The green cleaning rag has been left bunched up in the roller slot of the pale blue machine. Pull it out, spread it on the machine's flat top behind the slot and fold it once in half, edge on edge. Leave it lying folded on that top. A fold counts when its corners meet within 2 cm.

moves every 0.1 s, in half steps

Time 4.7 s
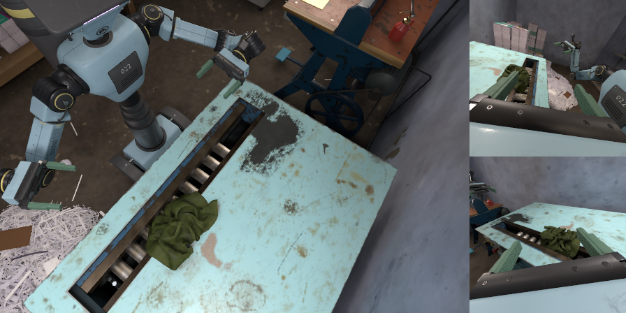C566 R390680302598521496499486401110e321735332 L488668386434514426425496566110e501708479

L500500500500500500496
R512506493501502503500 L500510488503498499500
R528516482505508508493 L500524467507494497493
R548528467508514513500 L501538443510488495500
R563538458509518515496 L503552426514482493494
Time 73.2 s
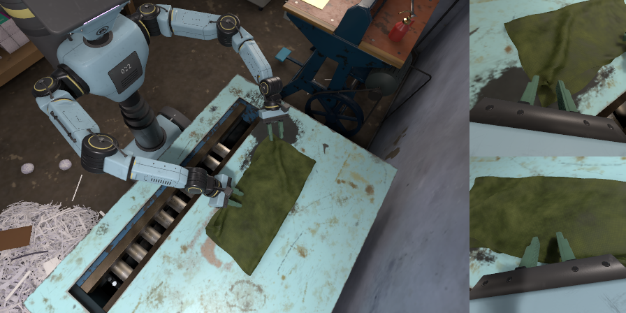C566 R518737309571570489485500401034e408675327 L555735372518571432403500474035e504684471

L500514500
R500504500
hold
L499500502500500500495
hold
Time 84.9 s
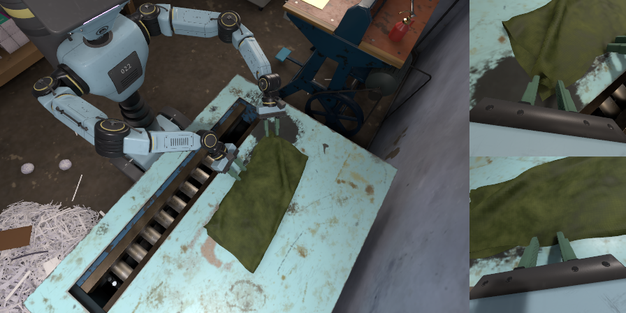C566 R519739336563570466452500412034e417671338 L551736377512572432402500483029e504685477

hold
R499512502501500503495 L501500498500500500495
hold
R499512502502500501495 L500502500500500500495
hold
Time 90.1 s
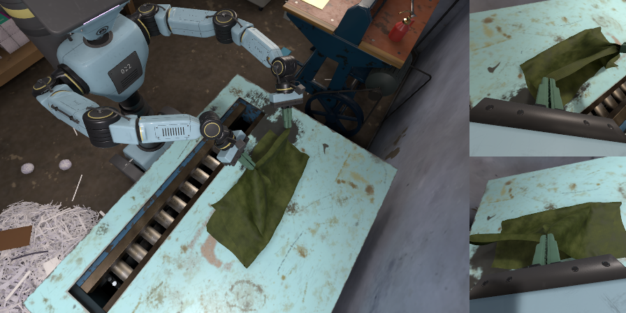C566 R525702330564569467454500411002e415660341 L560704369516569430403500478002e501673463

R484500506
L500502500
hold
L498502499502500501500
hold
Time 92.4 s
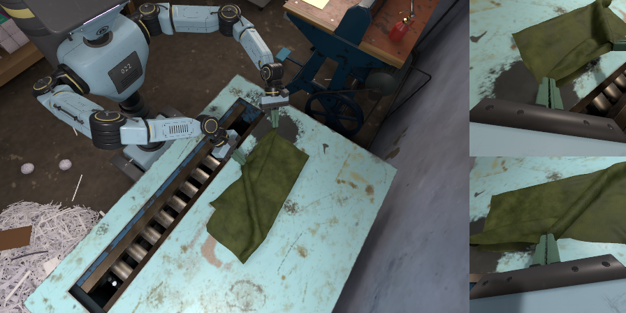C566 R520727344562571467453500412002e417664341 L553728383513568428401500483002e505682484

R501544510500502500500e512516510 L492538516493504500500
R501542510 L490536515493504500500
R501538510 L492530512494504498500
R501522503 L496518507
hold
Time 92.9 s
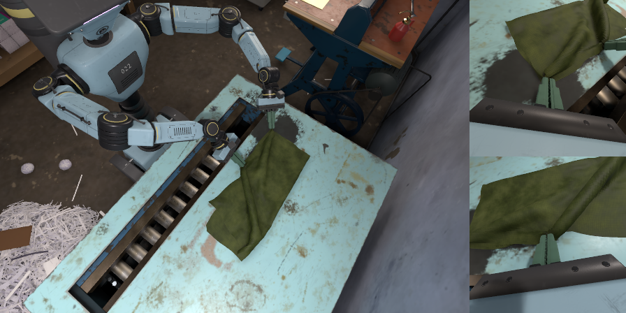C566 R520736346562570466452500412002e420668343 L551735386511564424401500486002e504688489

hold
hold
R500500500500500500534 L502500501500500500530
hold
L500500500
hold
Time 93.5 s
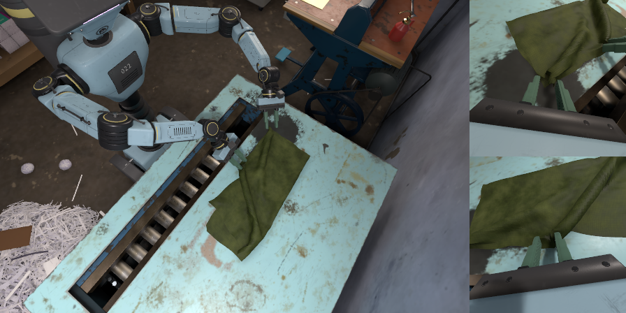C566 R520736346562570466452500412035e419668343 L551735386511564424401500486032e504688489

hold
hold
R500498500 L500498500
R498480499 L499482502
R495460497 L498464503e501474506
R481456481502494501500 L498462506502498501500
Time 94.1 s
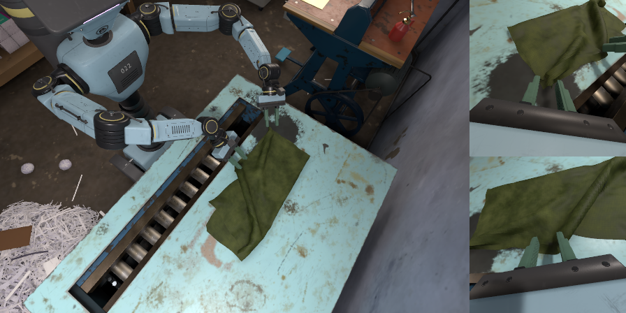C566 R519730345563570466453500412036e418666342 L551730386511564424401500486032e504686490

R466466464501488503497 L498474506504498501500
R451482447501482503500 L498486506506498502500
R440490437501476503500 L498488506506496502500
R435494431502476504500e420486436 L498490506506494502500
R435496431502476504500e420492443 L498490506507496500500
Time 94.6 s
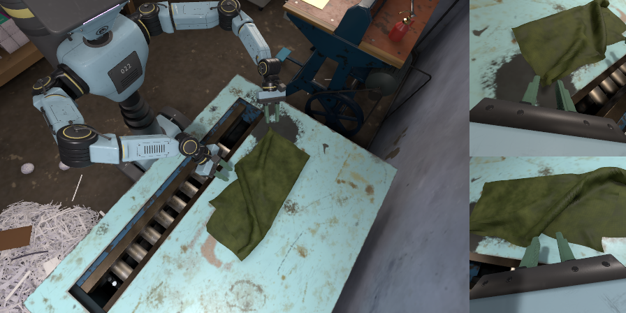C566 R504726329566573480471500404033e401660326 L551726388513569428402500482032e504681491

R435494434501476503500e419496448 L497494508509496501500
R435494431499476504497 L498490506506496502500
R435496434501476506500 L497492505506496502500
R439498439502476504500 L499496509506496502500
R454498453501482503500 L498496506506496502500
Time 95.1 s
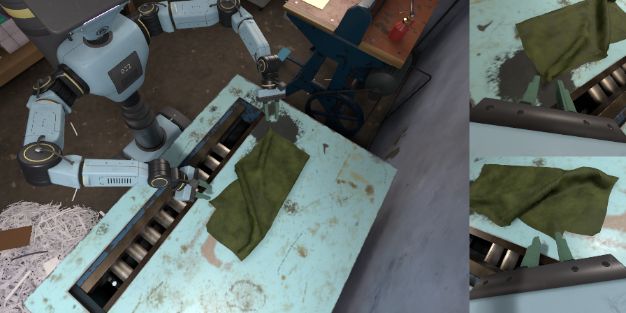C566 R487725311566575495492500400030e379662313 L550724390515573434402500478032e504677491

R468498465499488502500 L499496504
R485498483 L499498502
R494500494500498500500
R500500500
hold
R503502499 L499502497
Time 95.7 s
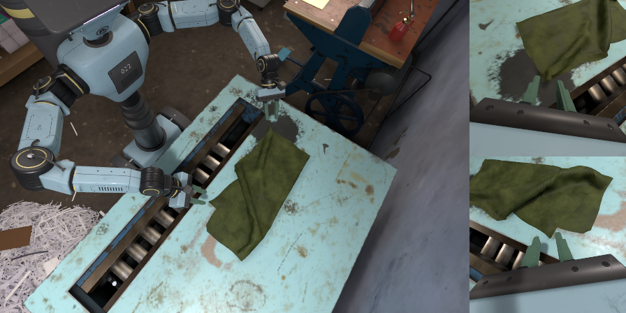C566 R484724308566575498497500400030e374665311 L550724391515574434403500477032e504676491

R517512499500504500500 L499508490500496500500
R530522498499508497500 L498516482500490500500
R534532498499512497500 L497522479500488500500
R530536498499512497500 L498526482498490499500
R521536497 L500528486498494499500
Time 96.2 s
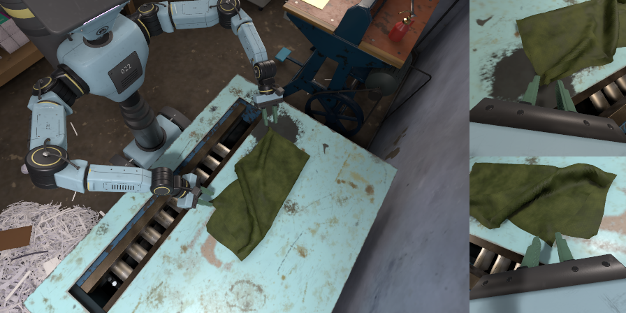C566 R491731308567574493489500401030e382667313 L549728386520573435405500470032e504676488

R511532498 L499530490
R506532499 L499528494e500504493
R503530499 L498526499
R500518500 L500514500
hold
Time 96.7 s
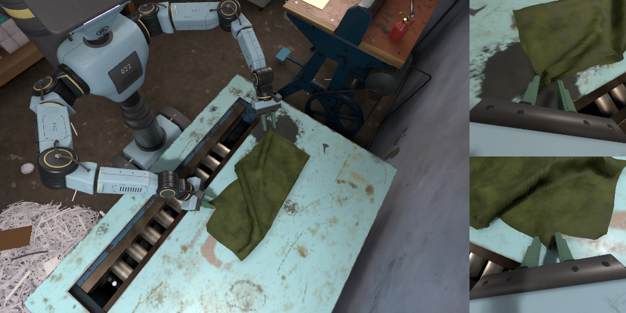C566 R493739307567574492488500401030e385671313 L549736385521573435405500469032e504678486

L502500501
R500500500500500500495 L502500501500500500495
hold
R500500500500500500495 L500500500500500500495
hold
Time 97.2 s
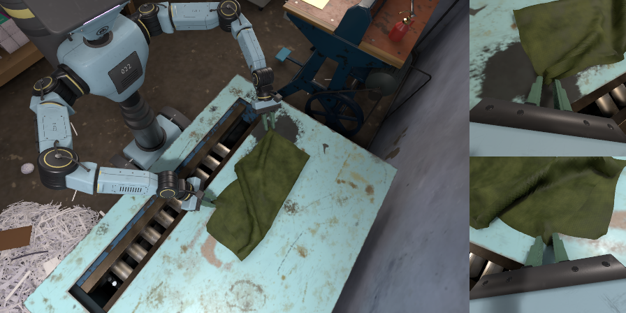C566 R493739307567573492488500401020e385671313 L549735385521573435405500469022e504678486

R500500500500500500495 L500500500500500500495
hold
R500500500500500500495 L500500500500500500495
hold
R500500500500500500497 L500500500500500500497
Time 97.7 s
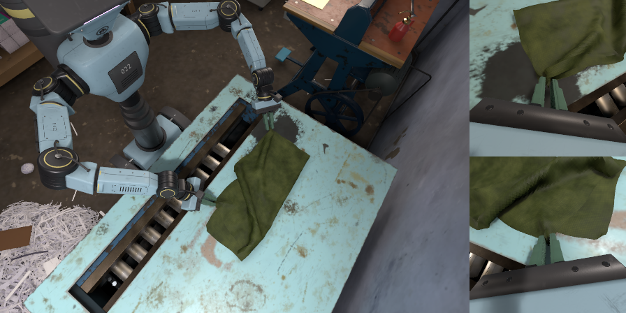C566 R493739307567573492488500401010e385671313 L549736385521573435405500469012e504678486

hold
R500500500500500500497 L500500500500500500497
hold
hold
hold
R499476497 L500496500500500500497
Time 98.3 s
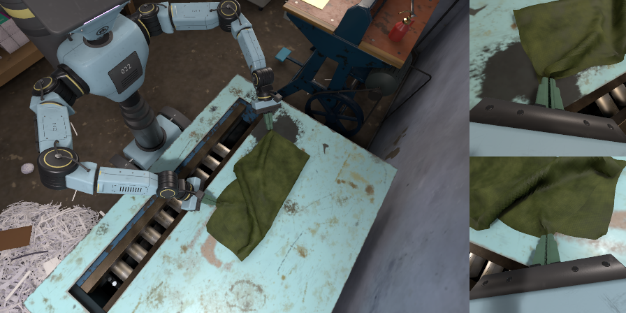C566 R493739307567573492488500401002e385671313 L549736385521573435405500469002e504678486

R498454492500500500505 L500492500
R498448477501494498500 L503490499500502500500
R498458463499486497500 L506494499500504500505
R497468453499482497500 L507498500500504500500
R496472447499482497500 L507498500500506500500
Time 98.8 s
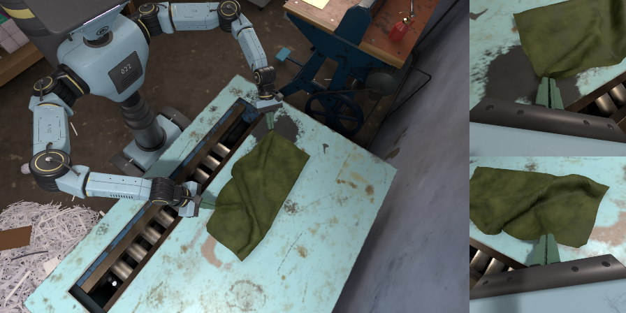C566 R492727300569573498497500400002e381672311 L550734385520573435404500472002e504679485

R500482448499482494500 L509500501500506500500
R507490445499482490500 L508502498499506502500
R512502448502484487500 L508502498498508499500
R513508451501484484500 L507502500498508499500
R514510457498486484500 L506500499500506500500
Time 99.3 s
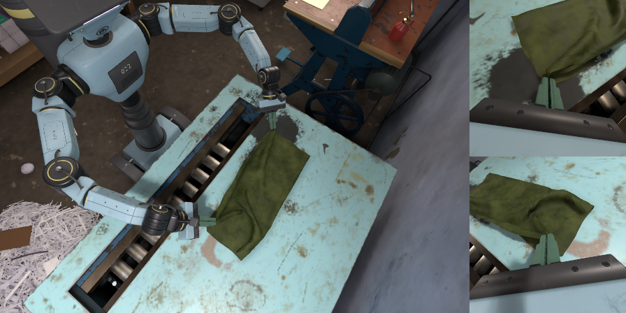C566 R494725286575565511514501401002e385684312 L553734385515573433402500478002e505682484

R512510460499488487500 L507500497500506500500
R506506476500492493500
R501504491499498497500 L503502502
hold
hold
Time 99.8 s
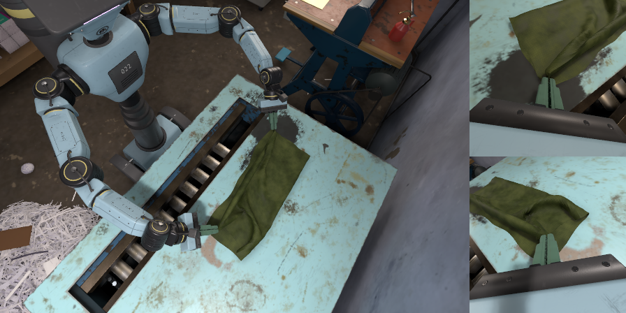C566 R496727281578560516520500402002e391689315 L553734384513573432402500481002e505683483

R499500497
R501494496498504499500 L504494501498498499500
R505476489499510494500 L513474492495494497500
R511456479500516493500 L523450479491490496500
R516438472499524490500 L532428469484488495500
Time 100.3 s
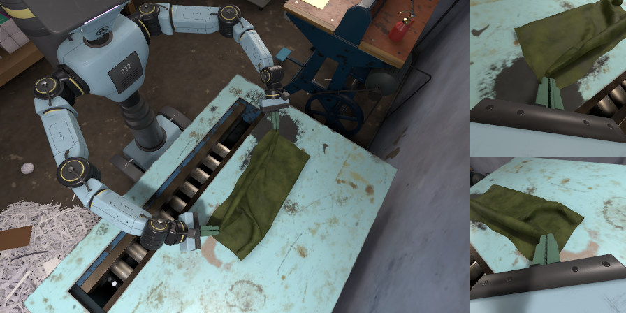C566 R497722279581557511513500401002e390687314 L556728382516569430403500478002e504682482

R521426468498530484500 L540416464481484492500
R520418465499532483500 L542408461479482491500
R520418463499532483500 L543406459478482493500
R521416464498532484500 L543406456478482493500
R520418465498532484500 L541408460479482491500
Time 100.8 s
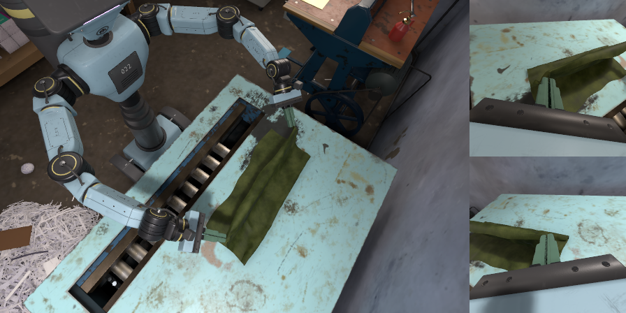C566 R504701270588546486485499401002e389678314 L566705370531554422407500464002e503676473

R518418464496530483500 L538412463480480490500
R517422463495530482500 L537416465479478489500
R516424465493530481500 L536422466480476487500
R516422465490530482500 L535422468480476487500
R516422465490530482500 L534422470480476487500
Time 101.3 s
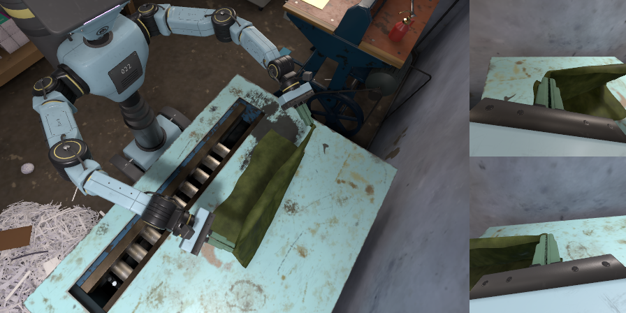C566 R509680262587530461459499409002e395667319 L575682359550535421415501447002e500670460

R513424465490528482500 L533426471480476487500
R510434470493524486500 L530438476484478487500
R506450476495520490500 L523450484488482490500
R501476484497512493500 L515474495
L511492502
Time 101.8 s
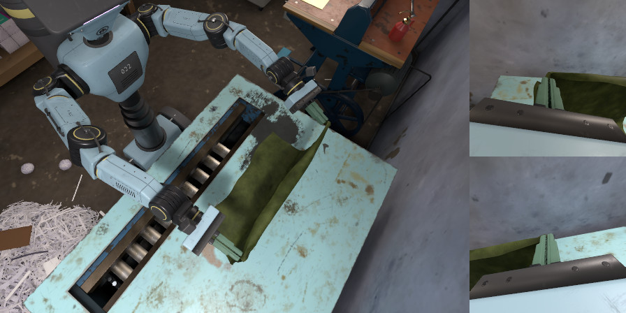C566 R512666256581517445444500417002e405664328 L580668353564520426424500435002e494666448

L508498505
hold
hold
hold
hold
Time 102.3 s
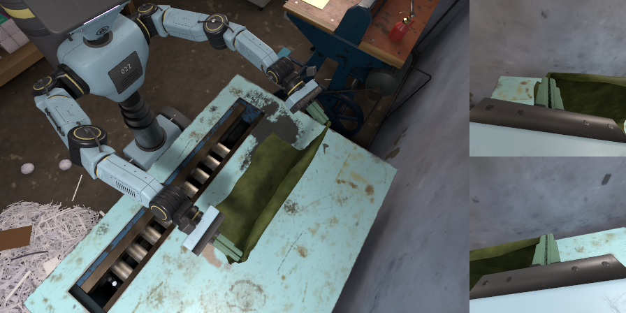C566 R512665256581517445444500417002e405664328 L580668353564520426424500435002e494667448

hold
hold
hold
hold
hold
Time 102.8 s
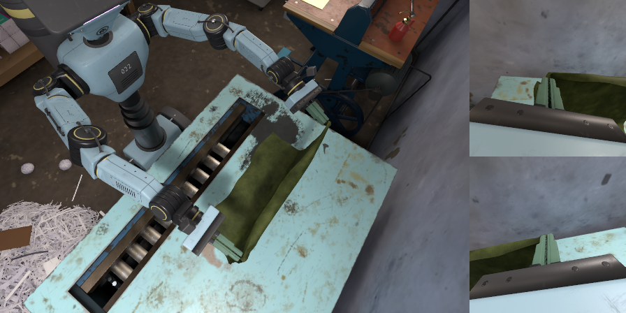C566 R512665256581517445444500417002e405664328 L580668353564520426424500435002e494667448

hold
hold
hold
hold
hold
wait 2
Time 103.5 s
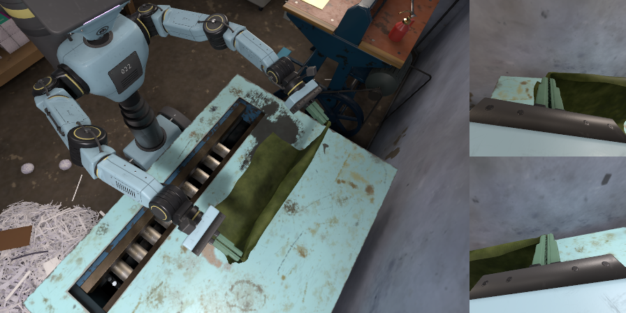C566 R512665256581517445444500417002e405664328 L580668353564520426424500435002e494667448

R496520495502502504500 L516518505495490497500
R497542498504502505500 L522536503492486495500
R496554495504502505500 L519546500497490498500
R496556495502500504500 L514548504502496501500
R496556495501500506500e492520487 L509550508503498502500
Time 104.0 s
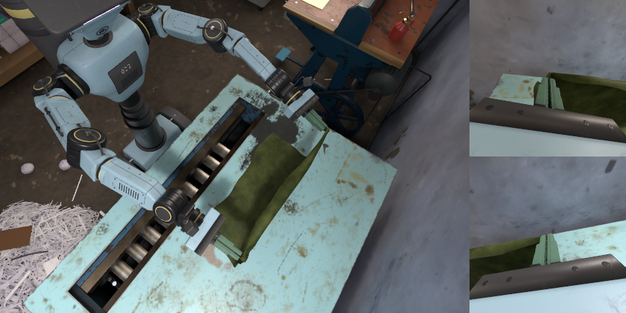C566 R513677257582521446445500417002e404665326 L582679352567518428427500431002e494669446

R496556495501500506500e494528484 L508550510502496504500
R496558495504500505500e496528488 L509552508504496505500
R496558495e496528488 L507552507
R496552495502500504500e497528491 L509548508503498502500
R497546493e500528493 L509542508503498502500
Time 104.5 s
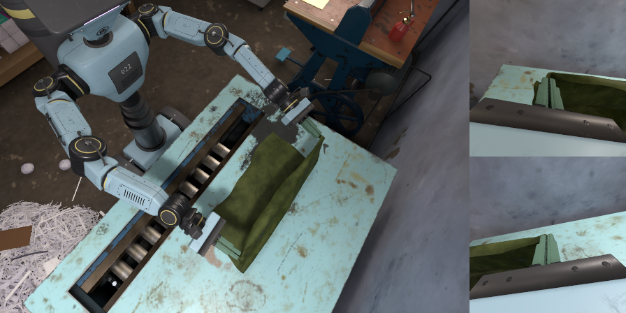C566 R513691258582525448446500416002e402672323 L583692353567522429427500431002e495674446

R495526492501502503500e502516494 L507524507
Le505512503
hold
R495502492
hold
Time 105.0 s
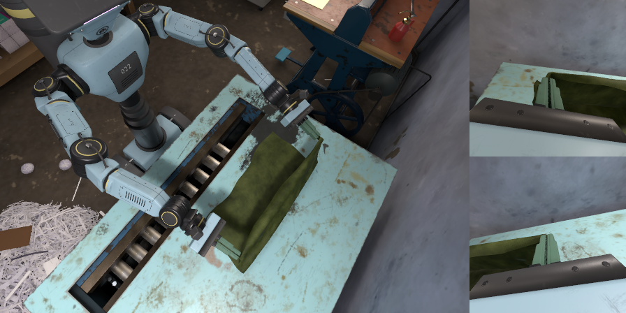C566 R513693258582525448447500415002e402674323 L583694353567522429427500432002e495676446

hold
hold
hold
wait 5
R486516503503494509500 L491504521507504507500
R477530514506486516500 L475508534517512514500
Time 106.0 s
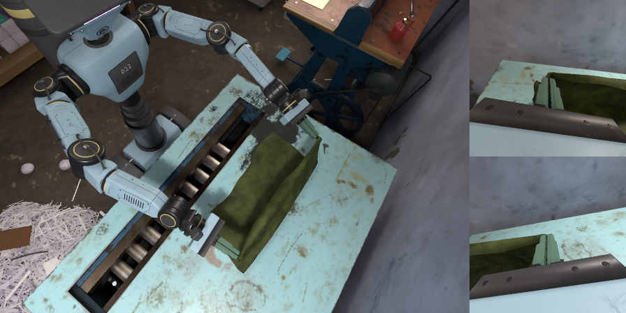C566 R512695259583530452450499413002e401674322 L581695355564527428425501434002e496674449

R470536521507482519500 L467508543521516516500
R469540523509480520500 L462510544521518516500
R472540525510480521500 L460512543521520516500
R472538525509480520500 L460510543521520516500
R472536525507480519500 L463508543521520516500
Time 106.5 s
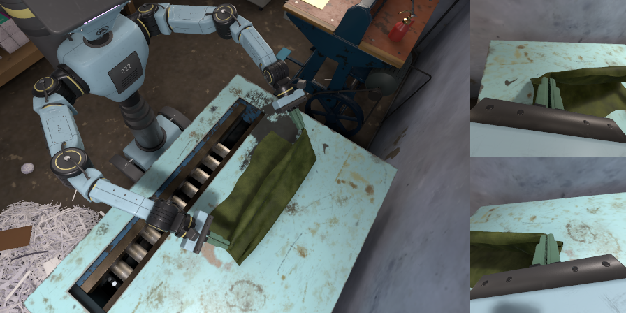C566 R505705267583547471468499405002e392676316 L570698365545549425414501449002e501670466

R475532520506482516500 L468506534518516512500
R483520511505490510500 L481506521510510507500
L495502511
hold
R497502498499500502500
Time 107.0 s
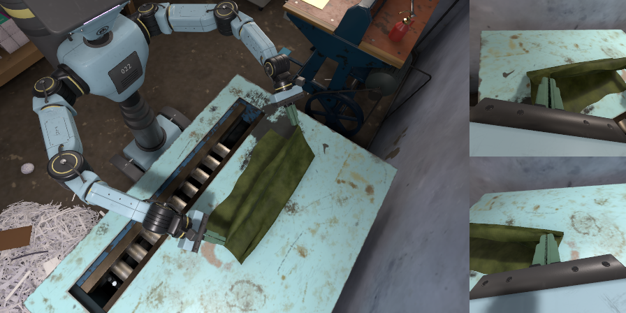C566 R502708269582552478474500403002e389678314 L566698368537556426411500455002e502670470

hold
L504500505
hold
hold
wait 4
R492518505499494504500 L497522512503502502500
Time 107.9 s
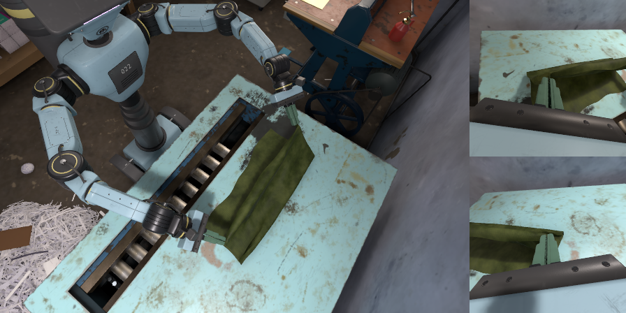C566 R502708270582553479475500403002e389678314 L566699369537556426410500455002e502670470

R487536513500486507500 L489546521508508503500
R485548516502482508500 L485560526508512503500
R481550519501480510500 L481564526508512503500
R480550520501480510500 L480566530509512504500
R481548521501480510500 L480562530509512504500
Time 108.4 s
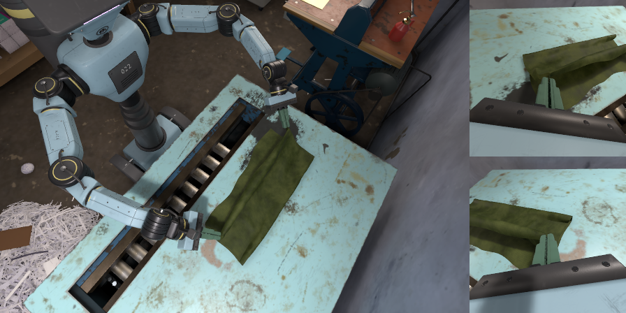C566 R498720275580559494493500400002e387684313 L561715375527563427406500466002e504676477

R481546521501480510500 L480558527508512503500
R482542520499482509500 L482552524506510502500
R484538518499484509500 L483544522505510503500
R482536520499484509500 L484542525505510503500
R482536520499484509500 L484542525506510502500
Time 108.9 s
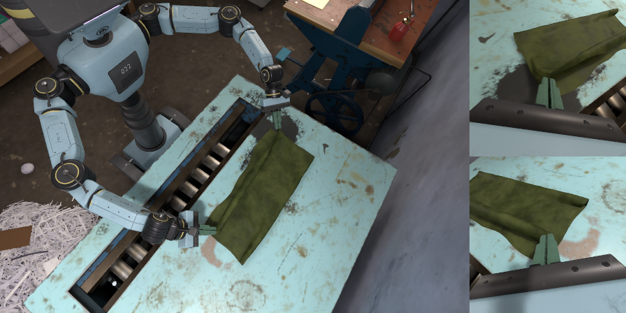C566 R494731281575565506509499400002e386689313 L556728381518567428403500475002e505682482

R482536520500486507500 L484542525504510501500
R482532520500486507500 L483540522504510501500
R484528518500486507500 L486536522504508501500e500506514
R491518511 L490522515504504501500e501498510
R496508502 L496508507502502501500
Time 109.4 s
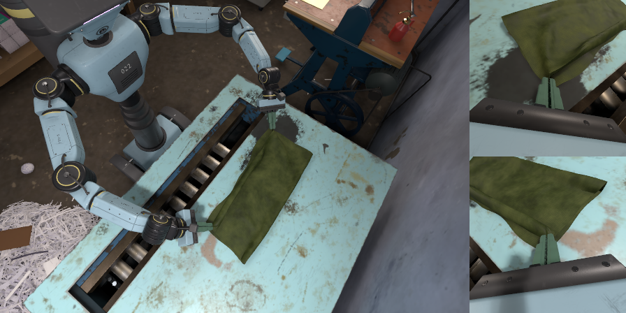C566 R490737285571569514519500402002e385692312 L552736386513569429402500482002e505685487

R497504501499498502500
hold
hold
hold
L495502508494494498500
L490502515488488497500
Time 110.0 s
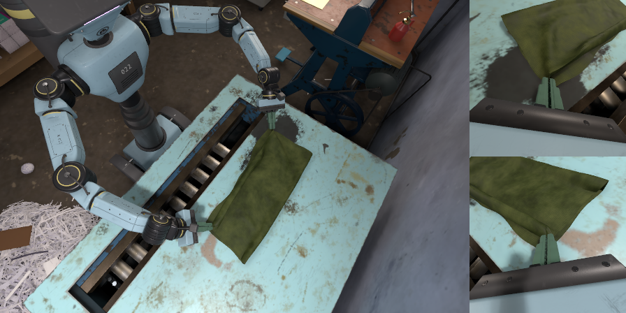C566 R490738285571569514520500402002e385692312 L552736386514568428402500481002e504686488

L492500512489492498500
L497500505
hold
hold
hold
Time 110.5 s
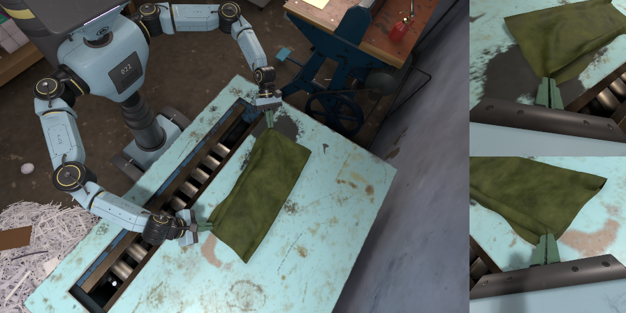C566 R490737285571569514520500402002e385692312 L550737388517564425402500478002e504686492

R499500497500500500532 L502500501500498500532
hold
hold
hold
L500500500
hold
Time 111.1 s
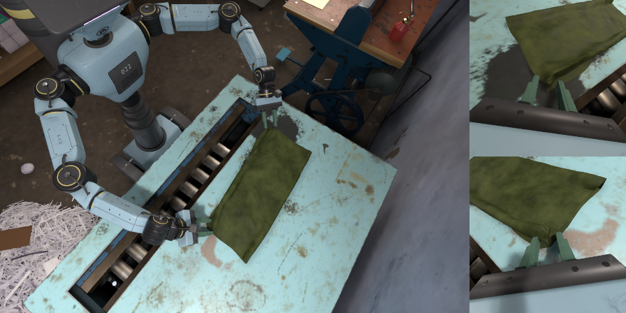C566 R490737285571569514520500402034e385692312 L551737388517564425403500477034e504685492

R499488502 L499488502
R497466501 L499466502
R488448500499502502500 L497448508503500499500
R475442503499506504500 L494444520511500502500
R463446502501510506500 L491448528518500505500
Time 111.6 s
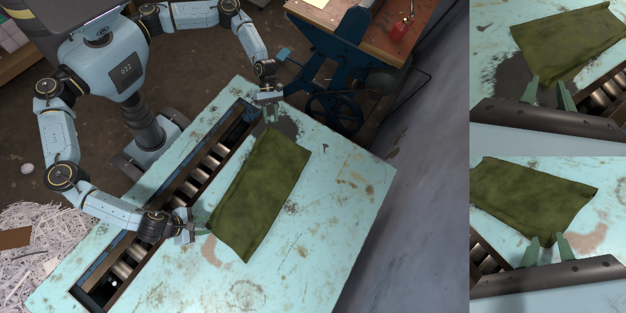C566 R488728285570570512518500402034e381687310 L550727390517567428403500477034e504680494

R457456503501510506500e450456485 L489456531520502506500
R465470503499506504500e463468488 L493470526517502504500
R483486501
L499498502
L500504500
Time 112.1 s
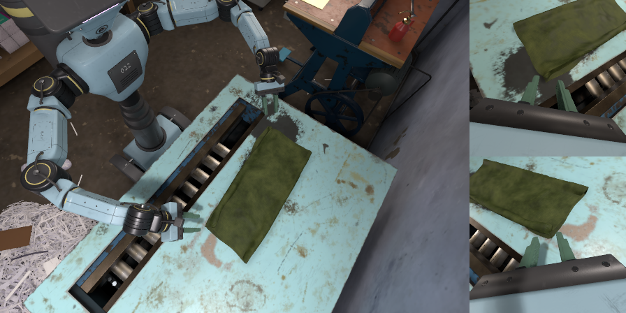C566 R481721285568572509513500401034e373680308 L548720395515575436403500478034e503674495

hold
hold
R486486510501508503503 L490486508500486500503
R473472520501516503505 L480474516502474501505
R461462527501518503500 L471464522503468502500
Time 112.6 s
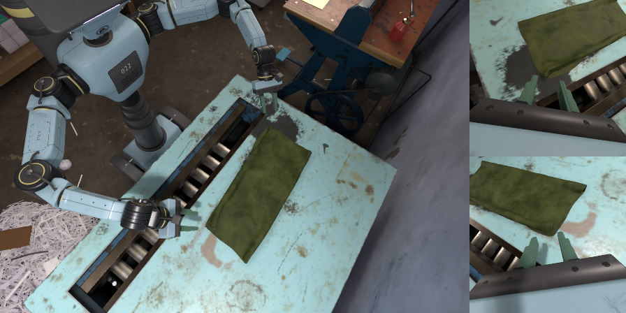C566 R478718287568573505507500400039e368677307 L546717397521575438405500468039e502670498

R463466528501518506503 L471464522503466502503
R463466528501518506500 L473464523502466504500
R461464527502518504503 L472466525502466504503
R461464527502520504500 L472464525503464502500
R463466528501520506503 L472464525503464502503
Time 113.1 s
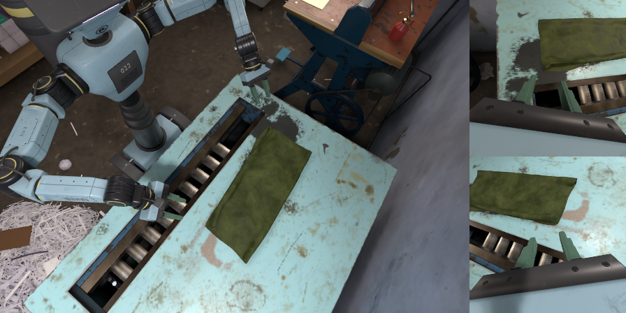C566 R467708295565576493488501401045e356670307 L539707404538577450421500439045e498661504

R462464530499518504500e470472506 L472466525503466502500e485466505
R461466527502518504500 L472466525502466501500
R465468525502518504500 L471466522502468501500
R473474520499514504500 L477472516502474501500
R484486514501508503500 L488486511501486503500
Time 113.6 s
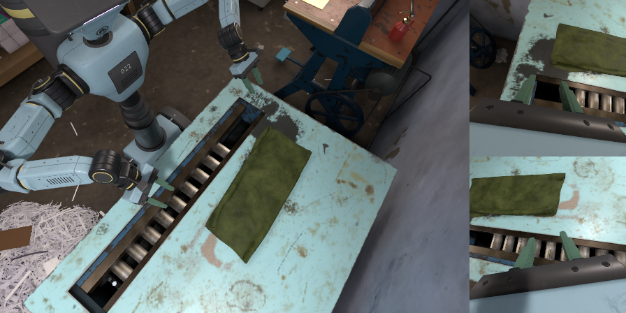C566 R457699302560578482472500404048e349664308 L532698410551578464442500418048e495653504

R495496504502502501503 L497496505501496503503
hold
hold
hold
hold
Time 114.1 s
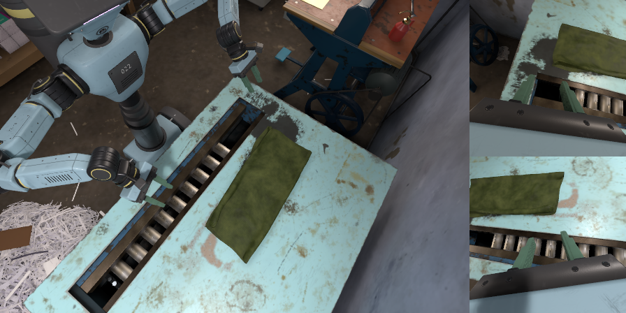C566 R456698302559579482471500404051e349664308 L531698411550579465444500417051e495653504

R500500500
hold
hold
hold
hold
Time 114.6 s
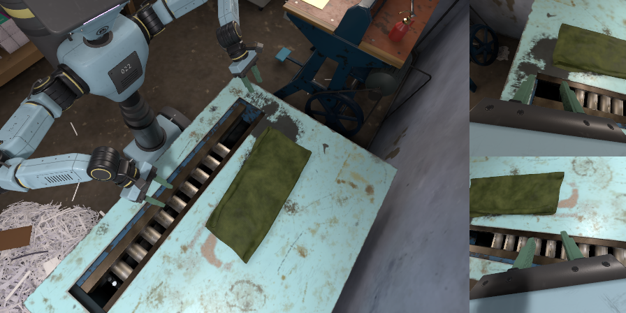C566 R456698302559579482471500404051e349664308 L531698411550579465444500417051e495653504

done
